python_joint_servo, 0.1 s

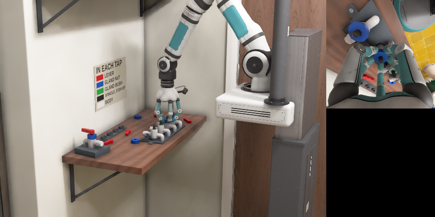R joints 4 28 124 0 29 -101, 487 -32 59, 0 0 -100, -12 99 0, 31, tips 0 -24 146, 23 -7 146, 14 19 147, -14 19 146, -22 -7 147. Torso joints 705. Base. Camera -485 1873 666, 45 -86 -25, -89 -46 0
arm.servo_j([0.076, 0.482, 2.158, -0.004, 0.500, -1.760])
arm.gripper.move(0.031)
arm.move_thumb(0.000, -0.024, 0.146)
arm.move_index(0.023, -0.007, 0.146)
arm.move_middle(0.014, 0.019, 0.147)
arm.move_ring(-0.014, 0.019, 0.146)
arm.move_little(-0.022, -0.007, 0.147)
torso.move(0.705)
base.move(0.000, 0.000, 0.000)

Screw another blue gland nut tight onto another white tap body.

arm.servo_j([0.075, 0.484, 2.156, -0.005, 0.501, -1.286])
arm.gripper.move(0.016)
arm.move_thumb(0.000, -0.019, 0.144)
arm.move_index(0.017, -0.005, 0.143)
arm.move_middle(0.008, 0.012, 0.143)
arm.move_ring(-0.010, 0.013, 0.143)
arm.move_little(-0.015, -0.005, 0.144)
